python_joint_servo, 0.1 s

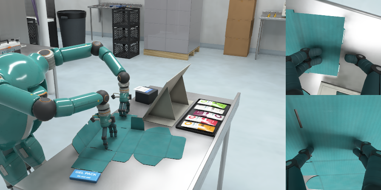R joints 95 40 -75 86 77 -80 -23, 553 -56 20, 14 2 -99, -1 100 2, 95, tips 0 -56 145, 12 55 147, -12 56 147. L joints 101 71 -100 92 101 -56 -52, 538 276 2, 7 -12 -99, 2 99 -12, 47, tips 0 32 128, 12 -32 131, -12 -32 131. Torso joints 437. Base. Camera 1009 -1302 797, -21 90 -37, 97 23 1
right.servo_j([1.666, 0.695, -1.313, 1.494, 1.349, -1.389, -0.405])
right.gripper.move(0.095)
right.move_thumb(0.000, -0.056, 0.145)
right.move_index(0.012, 0.055, 0.147)
right.move_middle(-0.012, 0.056, 0.147)
left.servo_j([1.771, 1.240, -1.745, 1.614, 1.767, -0.981, -0.902])
left.gripper.move(0.047)
left.move_thumb(0.000, 0.032, 0.128)
left.move_index(0.012, -0.032, 0.131)
left.move_middle(-0.012, -0.032, 0.131)
torso.move(0.437)
base.move(0.000, 0.000, 0.000)

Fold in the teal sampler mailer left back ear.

right.servo_j([1.668, 0.678, -1.327, 1.482, 1.339, -1.395, -0.398])
right.gripper.move(0.098)
right.move_thumb(0.000, -0.056, 0.144)
right.move_index(0.012, 0.063, 0.146)
right.move_middle(-0.012, 0.056, 0.146)
left.servo_j([1.770, 1.213, -1.737, 1.597, 1.772, -0.984, -0.898])
left.gripper.move(0.048)
left.move_thumb(0.000, 0.033, 0.131)
torso.move(0.436)
